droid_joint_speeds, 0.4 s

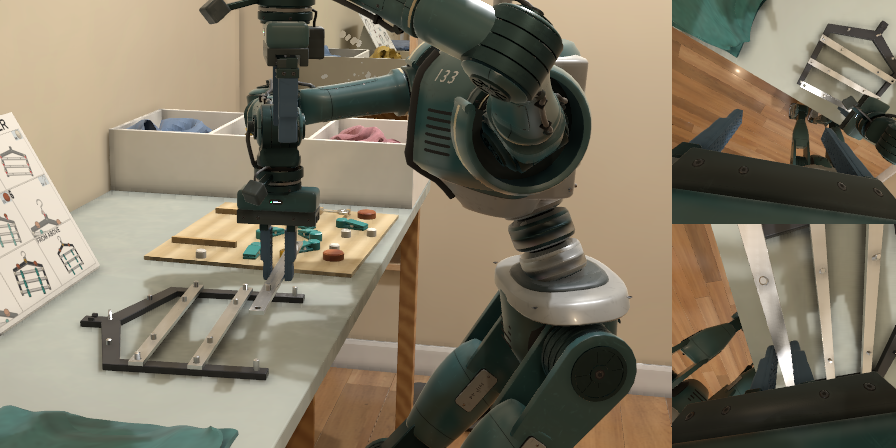R joints 82 -4 -85 88 82 -95 15, 365 113 98, 0 0 -100, 98 -22 0, 19. L joints 145 63 -115 104 -61 109 -140, 371 330 346, 0 0 -100, 0 -100 0, 110. Torso joints 347. Base. Camera 451 1630 556, -11 -96 -25, -99 11 2

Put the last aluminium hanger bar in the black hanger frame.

[-0.07, 0.00, -0.06, -0.02, -0.07, 0.06, -0.01, 0.91, 0.00, 0.00, 0.00, 0.00, 0.00, 0.00, 0.00, 0.00, 0.000, 0.000, 0.000, 0.000]
